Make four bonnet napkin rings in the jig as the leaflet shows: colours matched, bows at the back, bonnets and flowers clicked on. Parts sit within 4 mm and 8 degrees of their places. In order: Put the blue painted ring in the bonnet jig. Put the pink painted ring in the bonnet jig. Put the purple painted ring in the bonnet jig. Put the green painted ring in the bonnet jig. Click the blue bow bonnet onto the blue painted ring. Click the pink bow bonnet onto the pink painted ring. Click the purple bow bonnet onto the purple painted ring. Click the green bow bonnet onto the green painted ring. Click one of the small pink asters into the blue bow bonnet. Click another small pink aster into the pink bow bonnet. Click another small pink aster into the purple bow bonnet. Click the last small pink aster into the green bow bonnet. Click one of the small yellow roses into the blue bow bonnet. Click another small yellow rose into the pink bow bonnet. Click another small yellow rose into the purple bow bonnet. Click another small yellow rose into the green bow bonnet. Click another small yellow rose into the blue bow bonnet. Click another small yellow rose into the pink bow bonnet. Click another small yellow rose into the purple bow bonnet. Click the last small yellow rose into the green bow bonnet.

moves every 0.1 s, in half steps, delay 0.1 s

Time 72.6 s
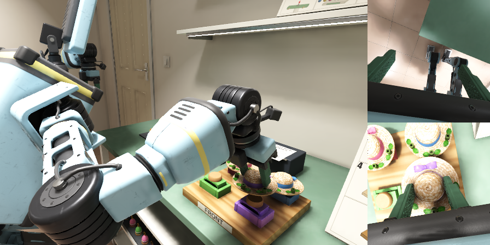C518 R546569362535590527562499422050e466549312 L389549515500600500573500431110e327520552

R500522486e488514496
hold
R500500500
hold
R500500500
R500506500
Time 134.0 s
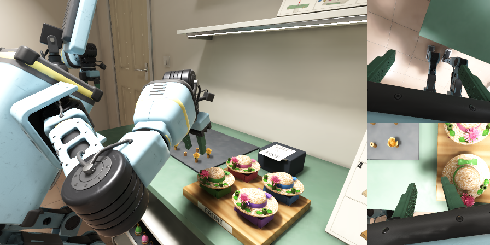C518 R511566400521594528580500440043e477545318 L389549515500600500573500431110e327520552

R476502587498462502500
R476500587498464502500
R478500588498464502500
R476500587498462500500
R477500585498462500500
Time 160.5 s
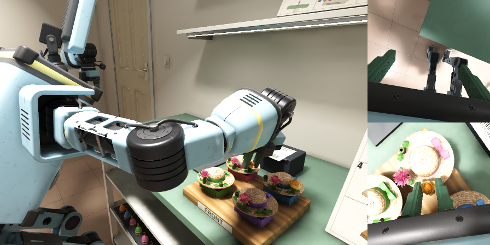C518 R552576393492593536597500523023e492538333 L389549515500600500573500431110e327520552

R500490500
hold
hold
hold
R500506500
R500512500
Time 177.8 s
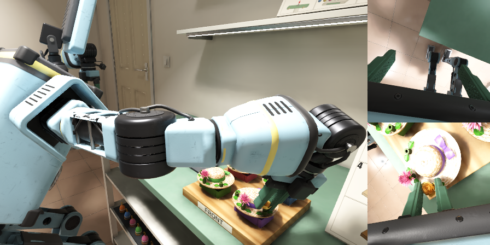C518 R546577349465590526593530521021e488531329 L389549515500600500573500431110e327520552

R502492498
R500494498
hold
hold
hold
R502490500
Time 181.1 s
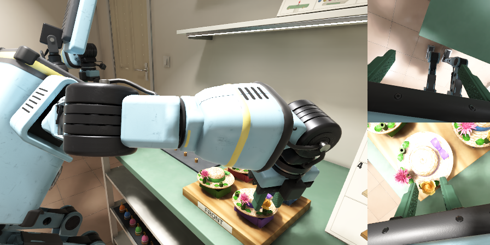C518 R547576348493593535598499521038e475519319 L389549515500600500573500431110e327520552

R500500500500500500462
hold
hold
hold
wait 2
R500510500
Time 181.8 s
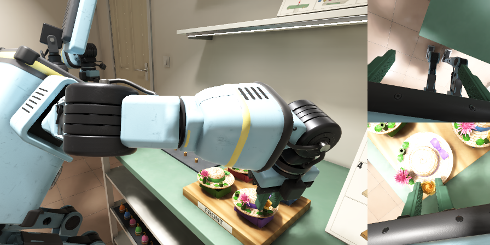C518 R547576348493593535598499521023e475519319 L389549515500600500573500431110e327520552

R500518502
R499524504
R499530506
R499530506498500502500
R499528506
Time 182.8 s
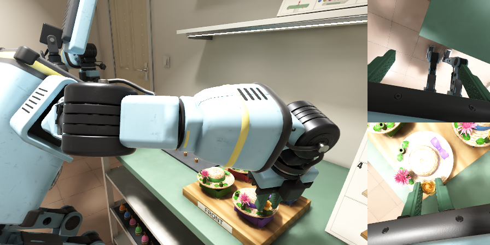C518 R547576348493594535598499521023e475519319 L389549515500600500573500431110e327520552

R500494500
hold
hold
R500504500
R500508500
R500508500
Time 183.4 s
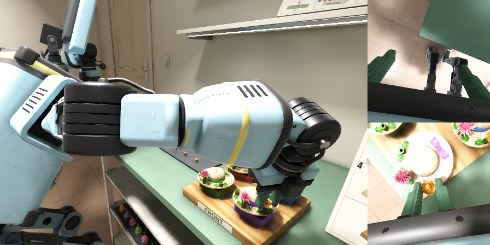C518 R547575348493594534598499521023e475519319 L389549515500600500573500431110e327520552

R500504500500500500515
hold
hold
hold
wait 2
R499478506
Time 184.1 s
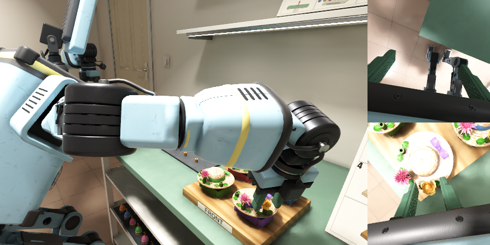C518 R547576348493594534598499521038e475519319 L389549515500600500573500431110e327520552

R496458514
R489454535500508500500
R486464554500518500500
R485478560500528500500
R485488556500534500500
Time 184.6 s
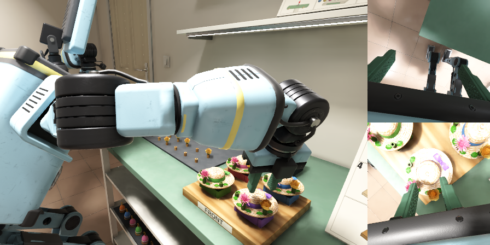C518 R545568355496594534599499515038e473515319 L389549515500600500573500431110e327520552

R486494554500536500500
R486496554500536500504
R486498554500538500500e483468503
R486500552500538500500e489466508
R486500552500536500500e492468511
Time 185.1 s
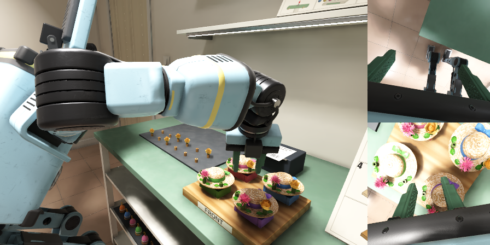C518 R541566370507594533598499481042e468508319 L389549515500600500573500431110e327520552

R486500552500536500500
R486500552500538500500
R486500552500538500500
R486500552500536500500
R484500552502536500500
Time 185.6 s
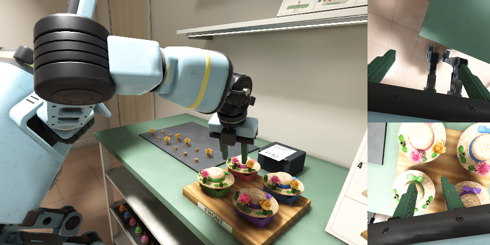C518 R537566384518595527586499448042e467499323 L389549515500600500573500431110e327520552

R484500552502538500500
R484498552500538500500e509452548
R484500552500536502500e512450556
R484500554500536502500e517466549
R484500552500538502500e523486536
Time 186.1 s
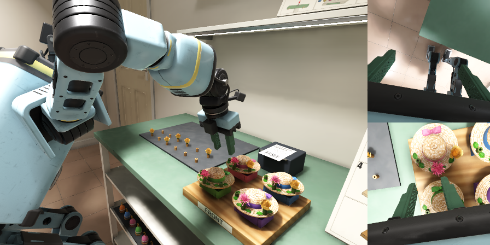C518 R533566398526595519563499422042e469487335 L389549515500600500573500431110e327520552

R484500550500538500500e527496533
R484500550502538500500e526492538
R482502552502536502500e528494541
R482502552500536502500e534502540
R484502552500538502500e538508540
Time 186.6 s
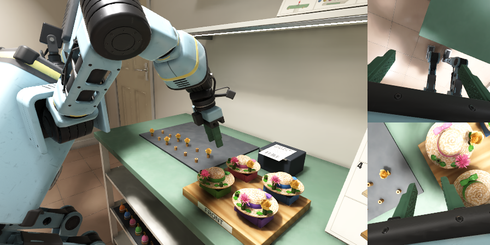C518 R528566412530595509532499405042e476484346 L389549515500600500573500431110e327520552

R484500552502538500500e531502547
R482500552502538500500e526496553
R482500552500536502500e528500553
R482502552502536502500e532508554
R482502552502538502500e530512553
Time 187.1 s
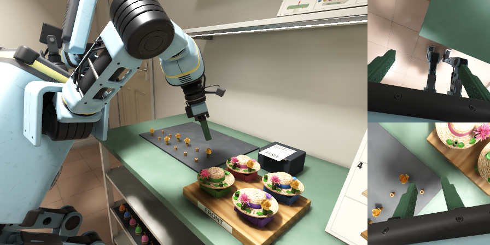C518 R523566426530595498498499400042e485484360 L389549515500600500573500431110e327520552

R482502552500538500500e528512555
R480502552500536500500e528516555
R480500552502536500500e526516555
R482500552502538502500e524518554
R482502552502538502500e522522556
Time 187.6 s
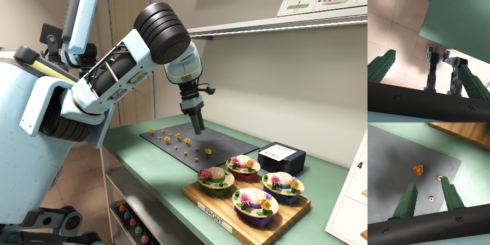C518 R518566440527595488463499407042e492488375 L389549515500600500573500431110e327519552

R480504552500536500500e520524556
R480502552500536500500e520526556
R480504552502536502500e518528555
R480508552502538502500e518534553
R480514552502538500500e516538553
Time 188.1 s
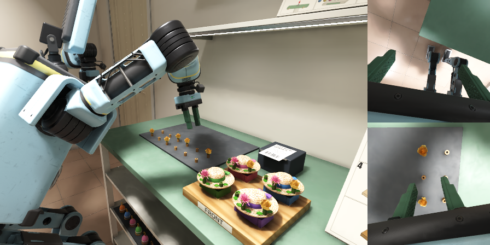C518 R513566453520596480434499425042e497494390 L389549515500600500573500431110e327519552

R482520550502534500500e514540553
R482538552500524500500e514548555
R482554550500514500500e518564551
R487558534500506500500e517560533
R494548515e512540514
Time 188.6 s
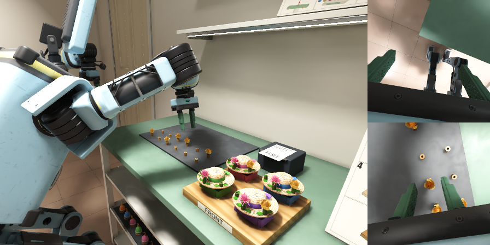C518 R508574467514596476416499445042e501507405 L389549515500600500573500431110e327520552

R497526504e506518503
Re502506498
hold
hold
R502512498502502500500
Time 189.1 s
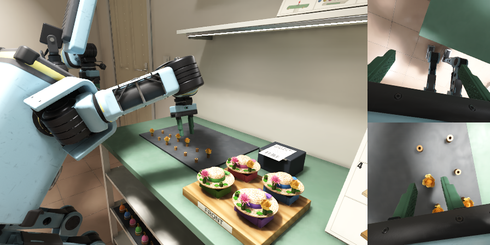C518 R507581469514596476416499446042e503513407 L389549515500600500573500431110e327520552

R505524497
R505530497
R502528498
R502524498
R500518500
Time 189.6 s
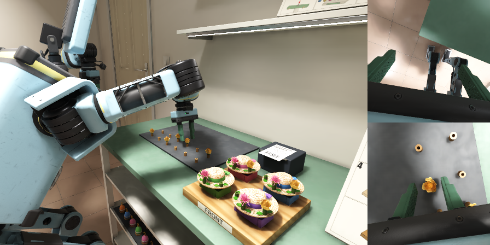C518 R508587469514596477415499447042e504515407 L389549515500600500573500431110e327520552

R500510500
R500504500
hold
R500500500500500500460
R500500500500500500460
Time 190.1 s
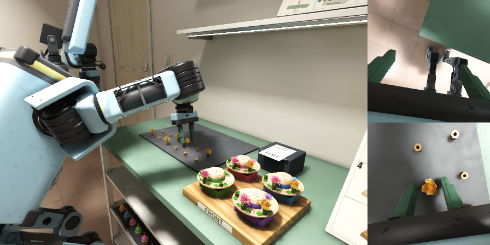C518 R508589469514596477415500447040e504516408 L389549515500600500573500431110e327520552

R500500500500500500468
hold
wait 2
R500478500
R500454500
R501426494e495470483
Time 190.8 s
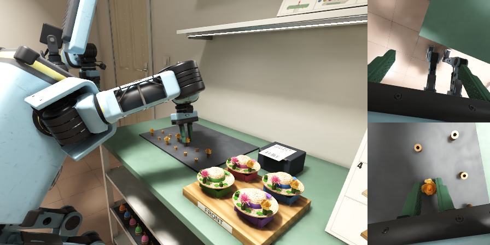C518 R508588469514596477415499447024e504515407 L389549515500600500573500431110e327520552

R504412484e494464473
R508410461e497466451
R514420435
R520446410
R522470396
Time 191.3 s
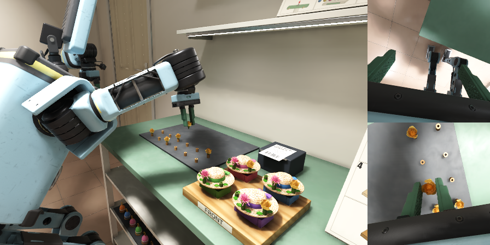C518 R509566460514596477415500447024e503507396 L389549515500600500573500431110e327520552

R523488390
R523496390
R521500388e490520391
R521500390e486530395
R523500390
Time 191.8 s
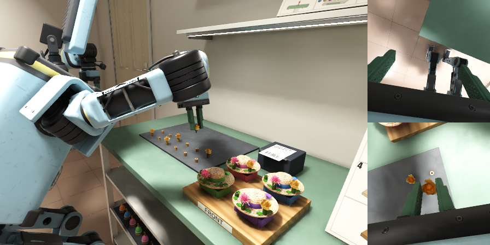C518 R516562431514596477416500447024e503509367 L389549515500600500573500431110e327520552

R523500388
R523498388498498500500
R522500396
R515500427
R508500461
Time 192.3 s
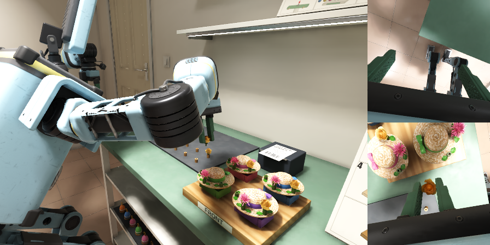C518 R522562402514596478416500446024e497525341 L389549515500600500573500431110e327520552

R505498479
R505498481e490506486
R505500481e490502486
R505500481e490500488
R505500481e488502484
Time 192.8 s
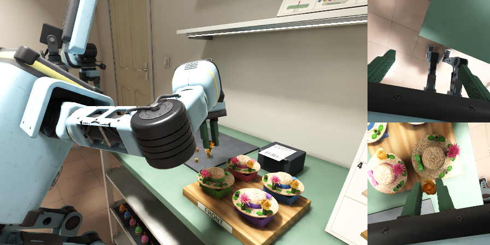C518 R523562394514596477416500446024e494530336 L389549515500600500573500431110e327520552

R505500481e488504484
R503500480e488502484
R503500480e486494484
R505500481e486494484
R506502473e473468476
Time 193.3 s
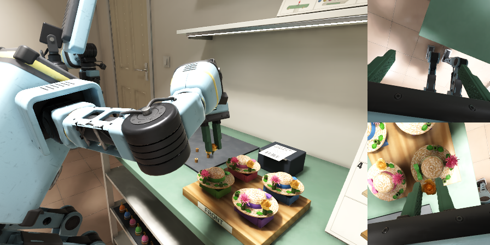C518 R524562389514596477416500445024e491530332 L389549515500600500573500431110e327520552

R509504457e451426466
R509506443
R511508441
R510516449
R508522461
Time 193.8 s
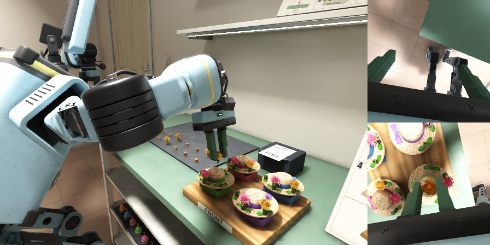C518 R527564378514596477416499445024e480516324 L389549515500600500573500431110e327520552

R503516478
R501506492
hold
hold
R502512502500502500500
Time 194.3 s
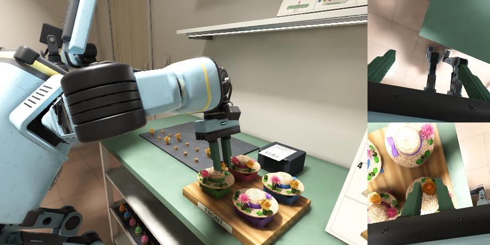C518 R528567372514596477416499445024e476513322 L389549515500600500573500431110e327520552

R502524502
R502528502
R500524502
R500520500
R500520500
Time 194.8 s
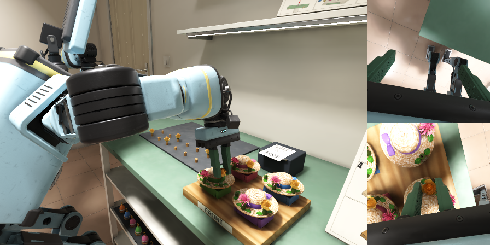C518 R528573373514596477416499446024e477514322 L389549515500600500573500431110e327520552

R500516500
R500514500
hold
hold
hold
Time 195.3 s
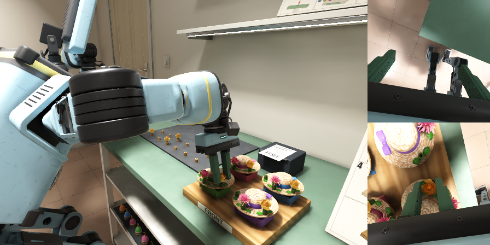C518 R528576373514596477416499446024e477515322 L389549515500600500573500431110e327520552

R500508502
R500516502
R499522504
R499526506502500502500
R499526506
hold
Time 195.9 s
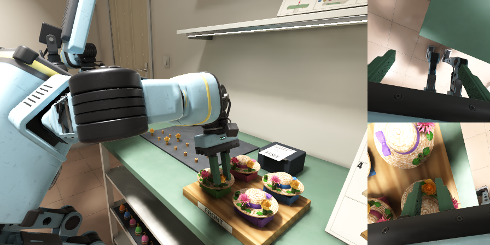C518 R528577373515596476416500446024e477515323 L389549515500600500573500431110e327520552

R499516506
R499506504
R500498502
R500490500
R500490500
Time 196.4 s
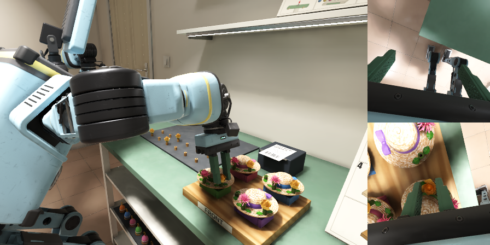C518 R528577373514596477416499446024e477515323 L389549515500600500573500431110e327520552

hold
hold
R500504500
R500506500
R500506500
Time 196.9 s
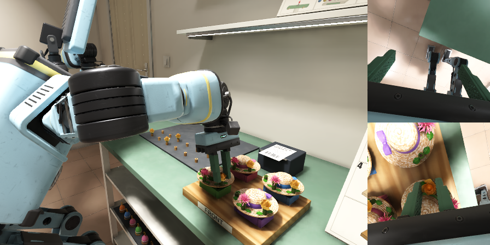C518 R528576373513596477416499446024e477514323 L389549515500600500573500431110e327520552

R500502500500500500514
hold
hold
hold
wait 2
R499480504
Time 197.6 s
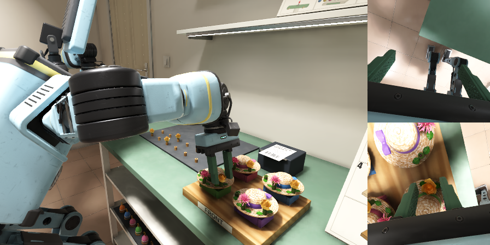C518 R528576373514596477416499446038e477514323 L389549515500600500573500431110e327520552

R498458516
R489454547500494500500e530528515
R481464574500488502504
R485480560500490500500
R491494531500494500500
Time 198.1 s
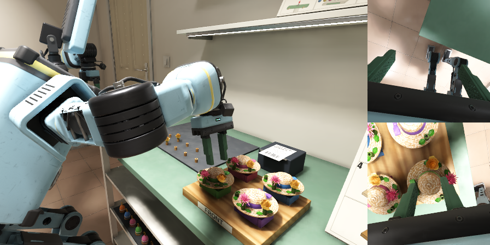C518 R525567384514597478419499442042e483520326 L389549515500600500573500431110e327520552

R495500517500494500500
R495500517500494500500
R495500517500494500500
R495500517
R495498517500496500500e520530517
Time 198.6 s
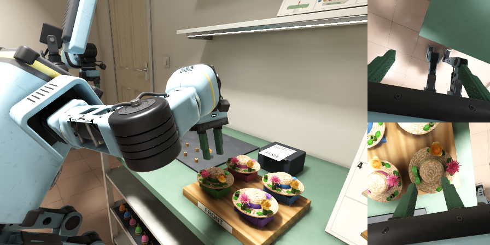C518 R524567388516596479422499438042e488527329 L389549515500600500573500431110e327520552

R497498520500494500500e518524517
R497500520500494500500e516518517
R496502514e510510512
R496500514500496500500e505486509
R496498516e499468504
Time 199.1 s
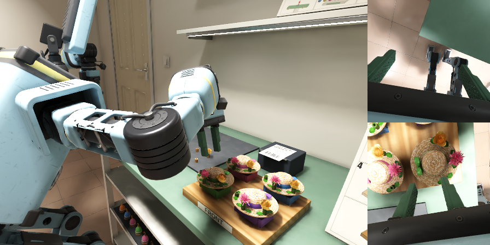C518 R523566393517596479424499435042e492533333 L389549515500600500573500431110e327520552

R492498527500492500500
R485498556500484500500
R479500584500476500500
R474500601500472500500
R471502607502470500500e517426588
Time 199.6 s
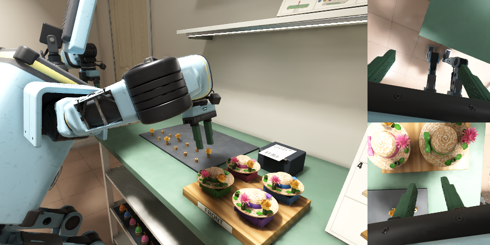C518 R519566407520596481434499425042e492512340 L389549515500600500573500431110e327520552

R471502609502470500500e519446590
R471502607502470500500
R471500607502468500500
R471498607504468501500
R471500607502470500500
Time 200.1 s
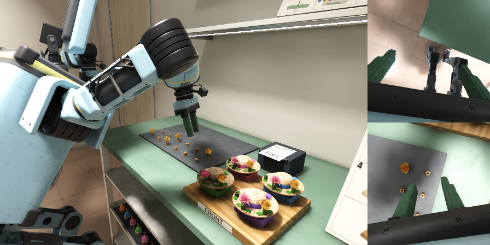C518 R511566436525596487458498409042e496495366 L389549515500600500573500431110e327520552

R473500607502470500500e512502591
R471500609502470500500e523530585
R473502607502470500500e526544583
R474510605502470500500e521550584
R473520599502472500500e518556580
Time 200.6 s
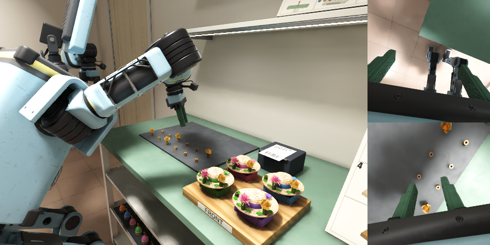C518 R503567465527596495484499401042e499497391 L389549515500600500573500431110e327520552

R478532578502480500500e516560567
R486542554502490500500e514562551
R490546541500494498500e518580541
R492546527500498498500e517584531
R496542514e512558512
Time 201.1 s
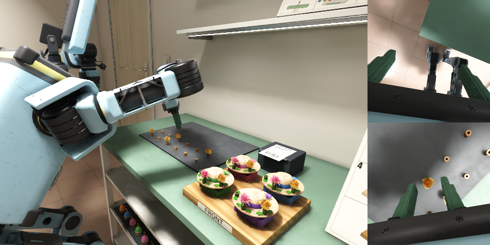C518 R498576482527596498498499400042e503515408 L389549515500600500573500431110e327520552

R499526504e506526501
R500508500e502508498
hold
hold
R500518500
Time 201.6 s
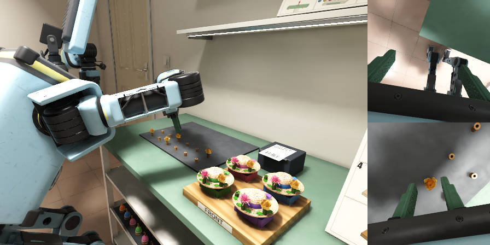C518 R498581483528596499497499400042e505523410 L389549515500600500573500431110e327520552

R500536500
R500540498500500502500
R500532498
R500518500
hold
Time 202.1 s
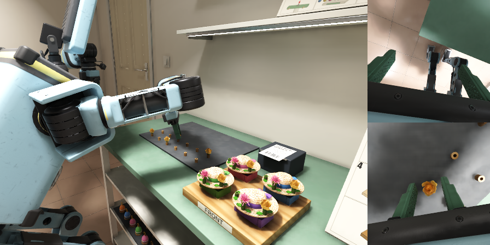C518 R498589483527596498497499400042e505526411 L389549515500600500573500431110e327520552

hold
R500500500500500500460
R500500500500500500460
R500500500500500500468
hold
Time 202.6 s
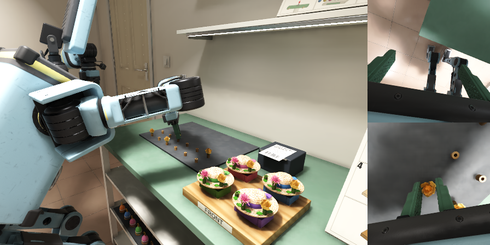C518 R498589483527596499497499400024e505526411 L389549515500600500573500431110e327520552

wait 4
R500480500
R502456500
R505430497e498472490
R508414489e499470482
R519410471500502500500
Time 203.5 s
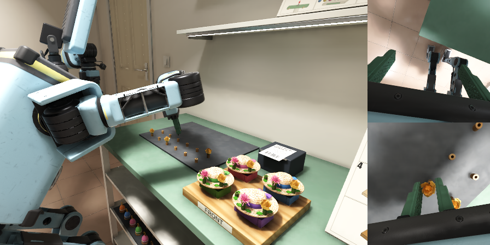C518 R499580482527596499497500400024e505522410 L389549515500600500573500431110e327520552

R532418450500506500500
R545440430500510500500
R554466415500516500500e511494419
R557486408498518500500e511510415
R557494406498520500500e507514414
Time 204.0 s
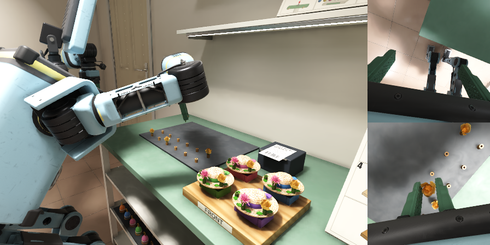C518 R508562467527596497490500401024e507516394 L389549515500600500573500431110e327520552

R559498406498520500500e503518415
R559500408500518500500e499520417
R559502406500518500500e494520420
R557500406498518500500e490518424
R557500406498520500500e487520429
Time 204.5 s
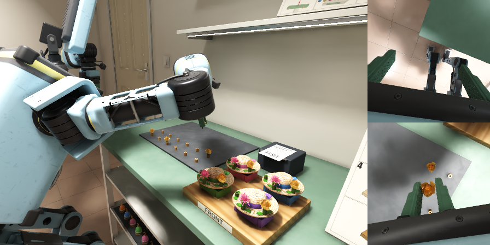C518 R524562442526596493473500404024e507520370 L389549515500600500573500431110e326519552

R559500408498520500500e486524435
R559498408500518500500
R557500406500518500500
R557500406498518498500
R559500406498518498500
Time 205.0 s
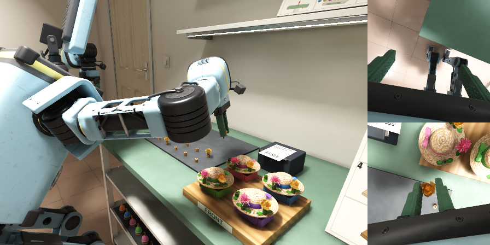C518 R539562417523597488456500410024e503526352 L389549515500600500573500431110e327520552

R559500406498520500500
R557502406498520500500
R554506409500516500500
R551512417500514498500
R538520439
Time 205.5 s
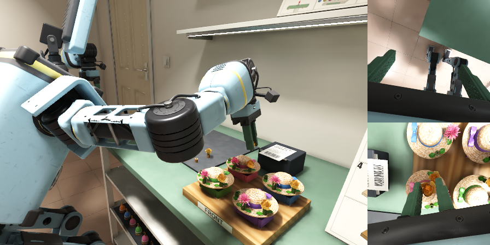C518 R555562392520597484442499419024e499531342 L389549515500600500573500431110e327520552

R524524463
R511516483
R503506496
hold
hold
